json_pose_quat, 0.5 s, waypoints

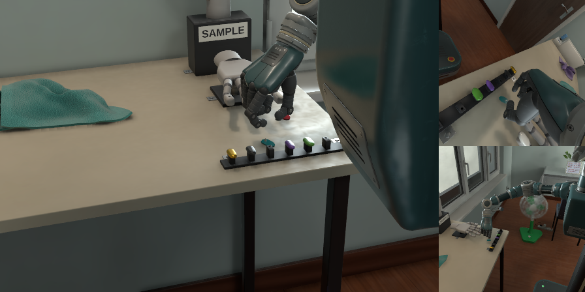R 562 44 40, 5 3 -100, -49 87 0, 12, tips 17 28 106, 18 66 108, 6 44 74, -10 40 66, -22 39 60. Base. Camera -444 301 534, 88 -15 -46, -17 -98 -2
{"arm": {"position": [0.562, 0.044, 0.040], "rotation": [0.028, -0.254, 0.967, 0.009], "gripper": 0.012, "thumb": [0.017, 0.028, 0.106], "index": [0.018, 0.066, 0.108], "middle": [0.006, 0.044, 0.074], "ring": [-0.010, 0.040, 0.066], "little": [-0.022, 0.039, 0.060]}, "base": [0.000, 0.000, 0.000]}

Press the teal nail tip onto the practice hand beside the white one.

{"arm": {"position": [0.563, 0.044, 0.027], "rotation": [0.037, -0.264, 0.964, 0.008], "gripper": 0.006, "thumb": [0.017, 0.032, 0.106], "index": [0.017, 0.062, 0.108], "middle": [0.006, 0.044, 0.075], "ring": [-0.010, 0.041, 0.066], "little": [-0.021, 0.039, 0.060]}}
